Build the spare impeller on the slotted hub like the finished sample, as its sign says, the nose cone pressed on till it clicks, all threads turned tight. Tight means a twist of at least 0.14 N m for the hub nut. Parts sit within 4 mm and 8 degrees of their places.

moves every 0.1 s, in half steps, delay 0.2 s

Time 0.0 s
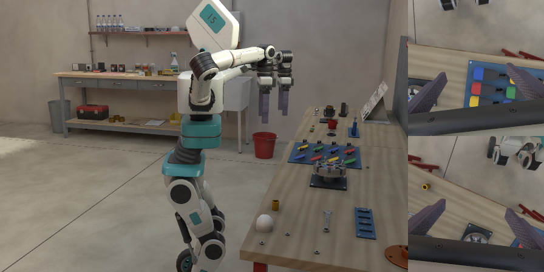C515 R559586652500600500504500600128e499528608 L596597738500600500504500600128e571541808

hold
R500500498
R502500494500504498500
R505498484500510498500
R506496472500518496500e484506495
R507496461502526496500e478510494
R509496451502530494500e473516490
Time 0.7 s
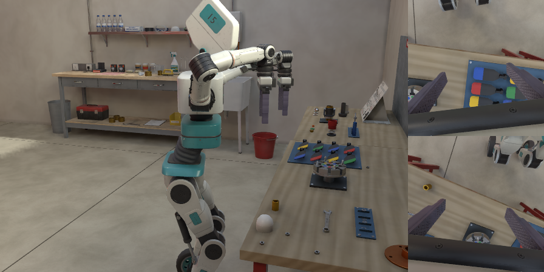C515 R559586651501600500508500600128e498529608 L596597738500600500504500600128e571541808

R508498443502536494500e471522488
R508500435502542494500e469526488
R505506429502544494500e469530486
R503510426504546494500e471534486
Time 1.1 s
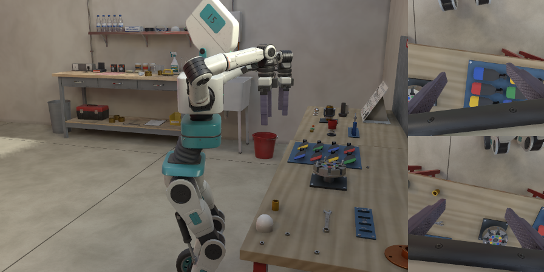C515 R561585640506600501530498595128e492533605 L596597738500600500504500600128e571541808

R499516424506550496500e473540486
R497522426506552498500e477544486
R497528428506550500500e483544487
R497534432506548502500e489546487
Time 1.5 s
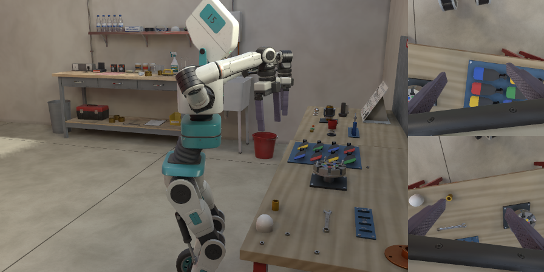C515 R562588624510599502562492578128e486541602 L595597738500600500504500600128e571542808

R498540438506548504500e495550486
R498542446504546504500e501548488
R501544454502542506500e507546489
R503544460503538508500e513540491
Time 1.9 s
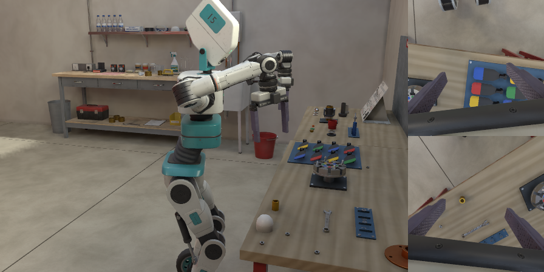C515 R561595609511599504586489549128e483552599 L596597738500600500504500600128e571541808

R504542466503534508500e518536493
R506538472501532508500e520534493
R508534475499528508500e522528494
R509530479496524506500e520522495
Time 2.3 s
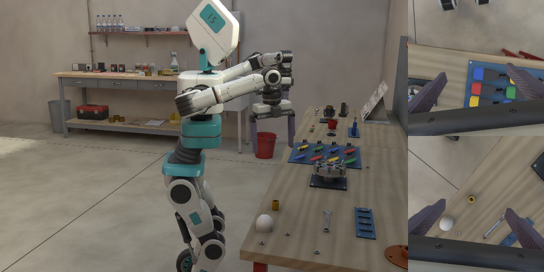C515 R562604600507600504597492521128e485561597 L596597738500600500504500600128e571542808

R507526483496520506500
R507518485496516504500
R505514490496514504500
R504510494496510504500
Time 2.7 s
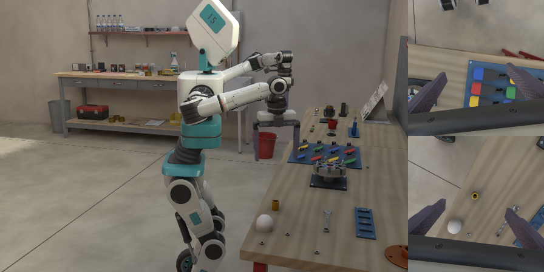C515 R563611596503600502600497502128e490566596 L596597738500600500504500600128e571542808

R502506496
R502502498500502500500
hold
hold
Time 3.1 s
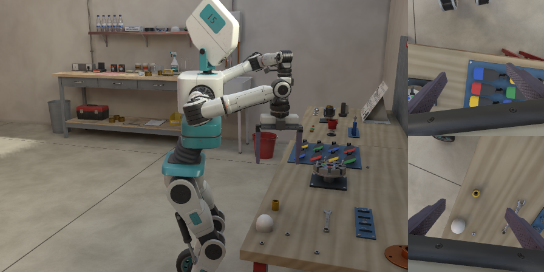C515 R564613594500600500600500495128e492567596 L596597738500600500504500600128e571542808

R500522500500500500460
R500548500500500500460
R498574498500500500460
R500590498
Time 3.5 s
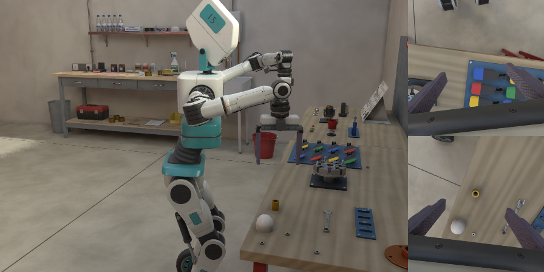C515 R564615594500600500600500494128e492567596 L596597738500600500504500600128e571542808

R500598500498500500460
R500592500498500500460
R500572500500500498462
R500548498
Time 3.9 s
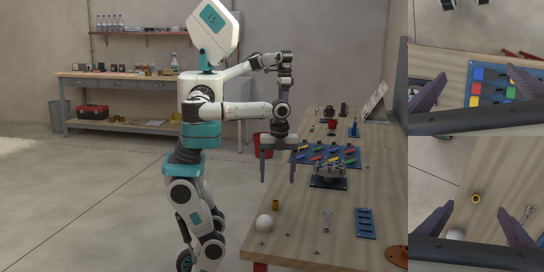C515 R564634594499600500600501494087e490566596 L595597738500600500504500600128e571542808

R498524500
hold
R500500500
hold
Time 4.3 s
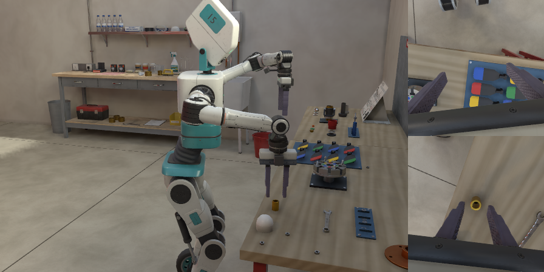C515 R564646593500600500600500494049e490566596 L596597738500600500504500600128e571542808

R500502500
R500512500
R500522500
R500526502
R500524502
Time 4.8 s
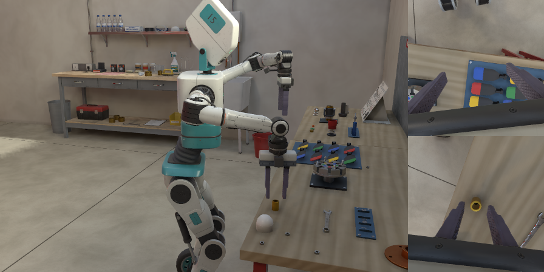C515 R564648593500600500600500494049e490566596 L596597738500600500504500600128e571542808

R500514502
hold
R500500500
R500500498500498500460
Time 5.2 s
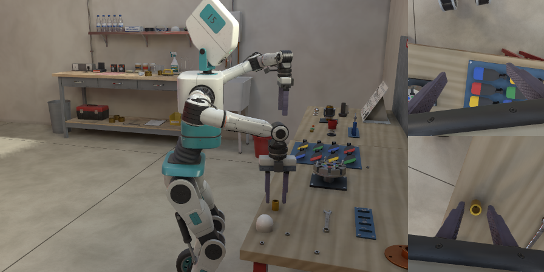C515 R564652594500600500600500494049e491567596 L596597738500600500504500600128e571542808

R500500500500498500460
R500500500500500500460
hold
R500500500500500500471
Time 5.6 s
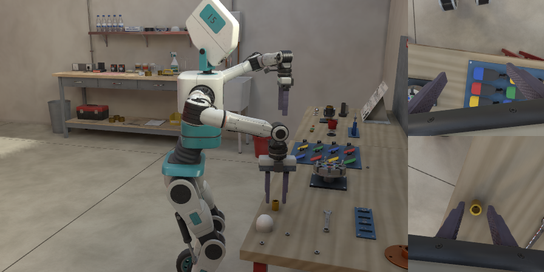C515 R564652594500600500600500495040e491567596 L596597738500600500504500600128e571542808

hold
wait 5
R502470500 L500504522500498500500
R504438504 L497508546500494500500
R511420513 L497512572500490500500
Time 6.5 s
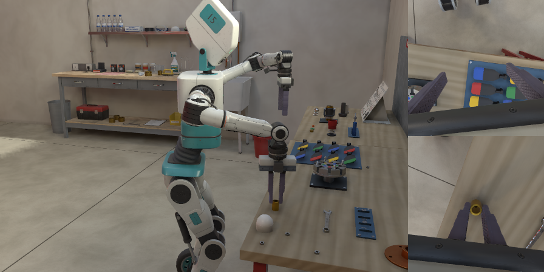C515 R564652594500600500600500495025e491567596 L596597738500600500504500600128e571542808

R522418523 L496516586500488500500
R539430535 L496518592500488500500
R549448549 L497516594500488502500
R558466558 L497516596500488502500e459512577
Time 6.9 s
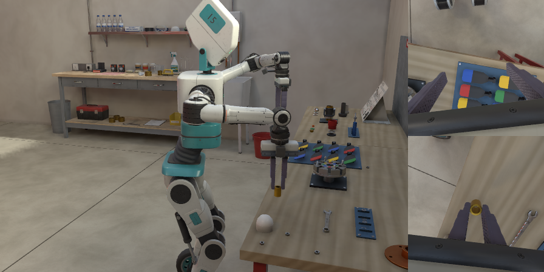C515 R567636596500600500600500495025e491567596 L595600752501600500498500600128e568544821

R562478560 L495516595502488500500
R564486562e579526513 L495516595502488500500
R565490564 L497518594502488502500
R567490564 L497518594500488502500
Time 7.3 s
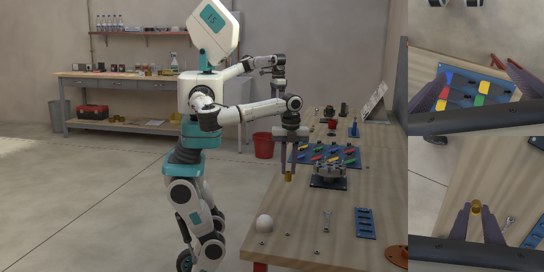C515 R579627608500600500600500495025e506574597 L594603773500600499489501599128e560548839

R565492564500500500500 L497516594500488500500
R565492564 L495516595502488500500
R565492564e575500537 L495516595502488500500
R564492562e571490539 L497516594500490500500
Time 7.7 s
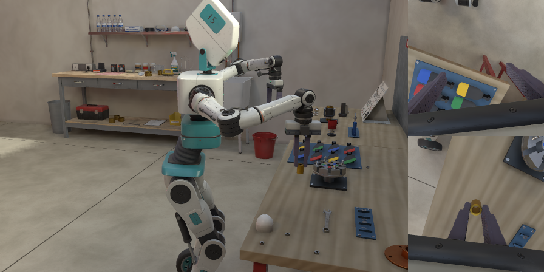C515 R593625622500600500600500495025e524578602 L594607794500600499479501598128e549554853

R564490562e567482541 L497516594500488500500
R565490564e565476546 L494516593502488500500
R567490564 L496516586502490500500
R567492564 L496512564502492500500
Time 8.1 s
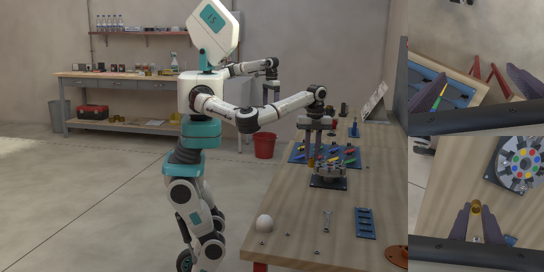C515 R608624636499600500600501494025e541577611 L593611814500600499471501596128e536559862

R564494562 L499508542502494500500
R564496562 L499502520
R560506560 L500500506
R545524543
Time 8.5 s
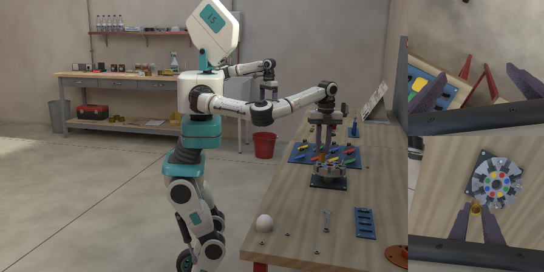C515 R622622650499600500600501495025e555574624 L592613829500600500465500594128e528562866

R528538524
R511528509
hold
hold
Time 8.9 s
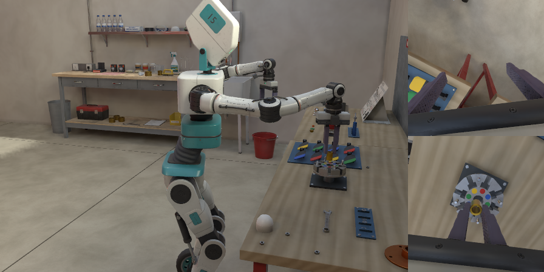C515 R633626659500600499600500494025e563574636 L592613830500600500465500594128e528562866

hold
hold
R502512500
R504522500
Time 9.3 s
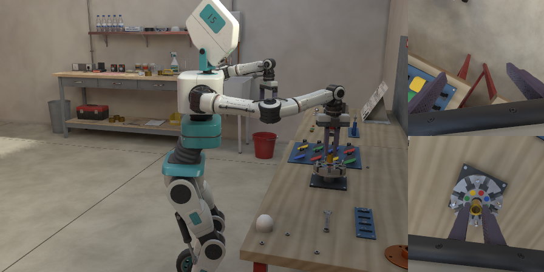C515 R633627660500600500600500495025e563574636 L592613830500600500465500594128e528562866

R502518500
hold
hold
hold
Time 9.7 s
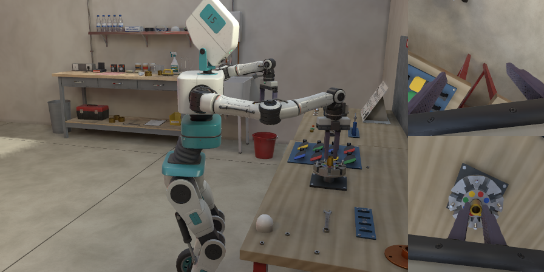C515 R633631660500600500600500495025e563576636 L592613830500600500465500594128e528562866

R500506500
R500514500
R500522498
R500530498
R500538498
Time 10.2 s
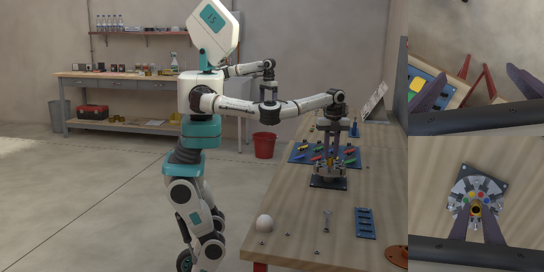C515 R633632660500600500600500495025e563576636 L592613830500600500465500594128e528562866

R500544498
R500542498
hold
hold
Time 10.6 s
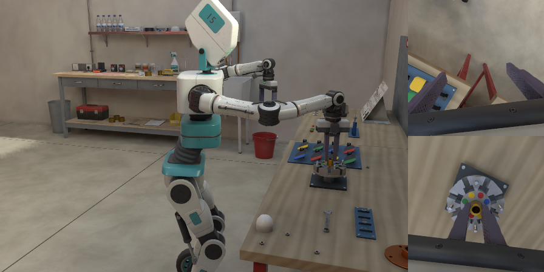C515 R633634660501600500600499495025e563577636 L592613830501600500465500594128e528562866

hold
R500514498
R500504498500500502510
R500500498500500502508
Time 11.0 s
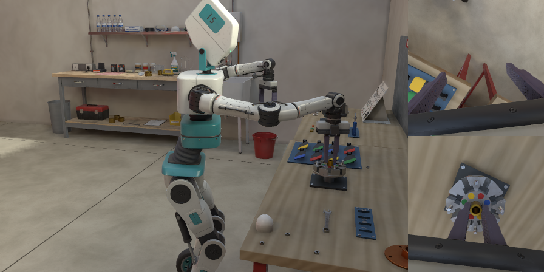C515 R633635660501600500600499495025e563578636 L592613830501600500465500594128e528562866

hold
hold
hold
hold
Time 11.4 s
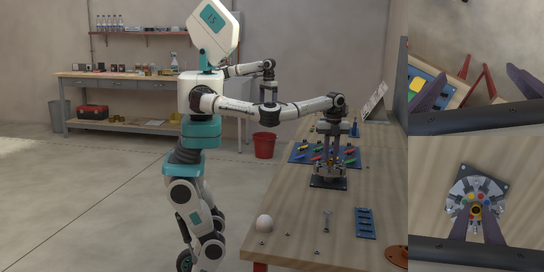C515 R633635660500600500600500495026e563578636 L592613830500600500465500594128e528562866

R500498502
R500486500
R500478500
R498484500
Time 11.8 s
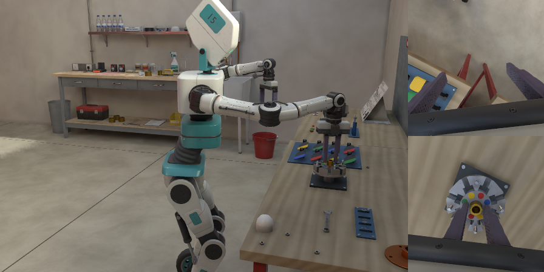C515 R633635659500600500600500495033e563578636 L592613830500600500465500594128e528562866

hold
R500498500
R502500500500500500468
hold
R500500500
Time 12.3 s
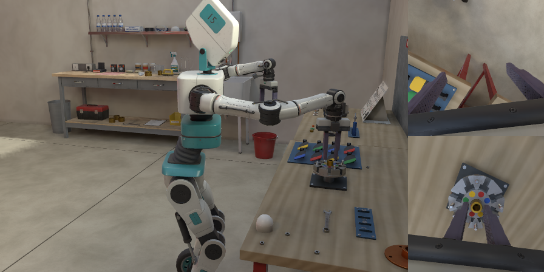C515 R633632659500600500600500495033e563576636 L592613830500600500465500594128e528562866

hold
hold
hold
hold
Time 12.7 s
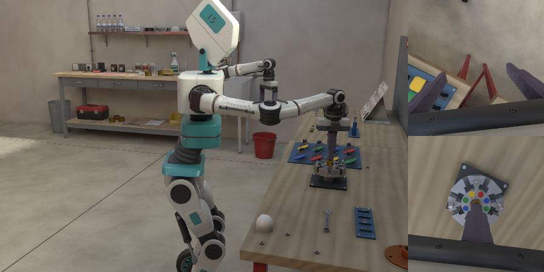C515 R633632659500600500600500495000e563576636 L592613830500600500465500594128e528562866

hold
R500504500
R500510500
R500514500
R500514500
R500518500
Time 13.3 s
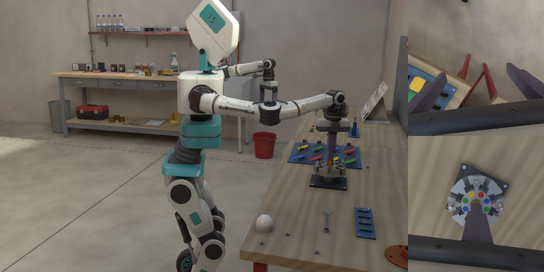C515 R633633659500600500600500495000e563576636 L592613830500600500465500594128e528562866

R500524500
R500530500
R500536500
R500540500
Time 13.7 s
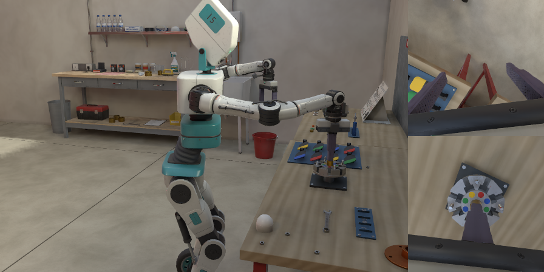C515 R633633659501600500600499495000e563577636 L592613830501600500465500594128e528562866

R500542500
R500542500
R500540500
R500540500
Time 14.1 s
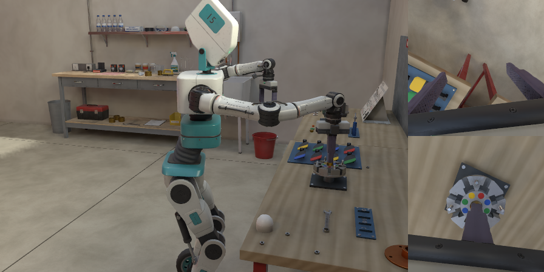C515 R633635659501600500600499495000e563578636 L592613830501600500465500594128e528562866

hold
hold
R498510498 L519510479500490502460
R489478493 L533520454500482502460
R456452473 L545530429500472500460e560484470
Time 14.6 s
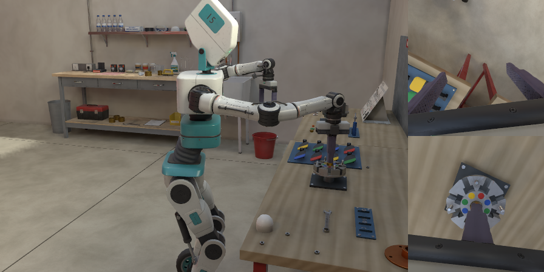C515 R633635659501600500600499495000e563578636 L592613830501600500464500593128e528562866

R419438453 L552534414500464500500
R400450441 L560538404500460498460
R395464437e416482410 L565544399498458498460
R391468437e406478416 L565546399498458498460
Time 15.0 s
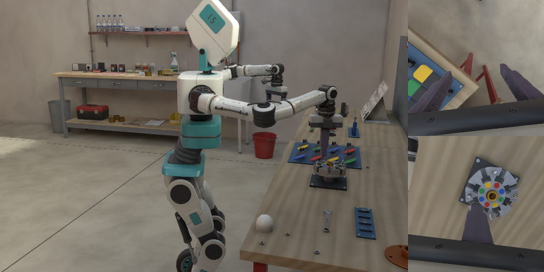C515 R621626652501600499600499495000e556576626 L602620813499600501443499582092e541560860

R392468439 L563544399500458498471
R396470439 L565542399500458498500
R402472443 L565546399500458498500
R421478455 L563550401498460498500
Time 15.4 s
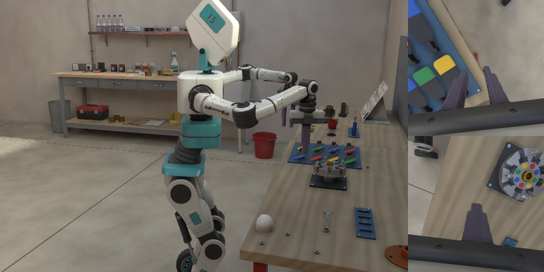C515 R598619639501600499600499495000e536572607 L616630791499600501420499560034e559560844

R446484470 L558554410498462498500
R473492486 L540558439500474498500
L522556468500486498500
L509536491
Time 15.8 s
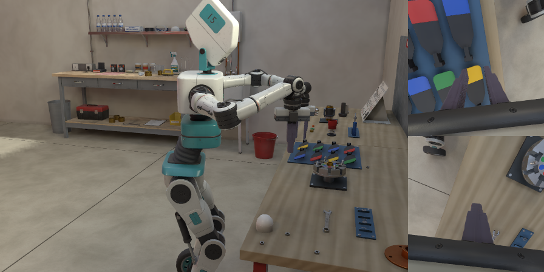C515 R583614631501600500600499495000e519571600 L629641770499600500406499535034e573565822

R500500500
L502500500
hold
L500502500
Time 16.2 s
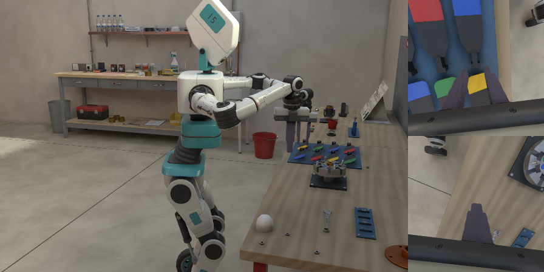C515 R583614630500600500600500495000e519571600 L630647768499600500405499531034e575569817

L498512498
L498522498500502500500
L498526498
L500524500
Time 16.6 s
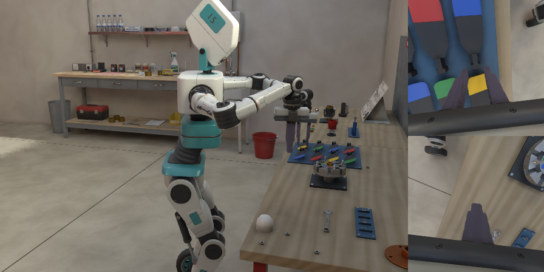C515 R583614630500600500600500495000e519571600 L630649768499600500405500531034e575570817

L500514500
hold
hold
L500500500500500500466
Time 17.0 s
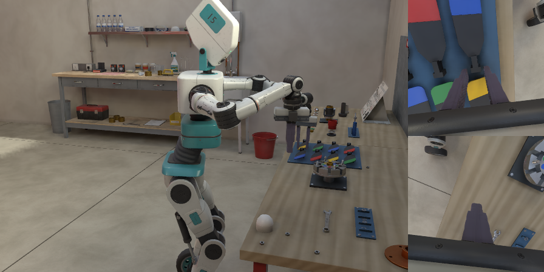C515 R583614630500600500600500495000e519571599 L630653768499600500405499532034e575572817

hold
hold
hold
hold
hold
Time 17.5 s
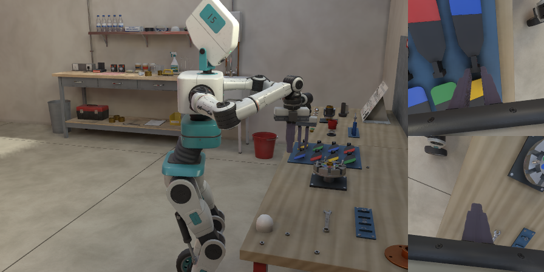C515 R583614630500600500600500495000e519571599 L630653768499600500405499532020e575572817

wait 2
L500466500
L495432492
L480418467e500452496
L462424438
L450436421
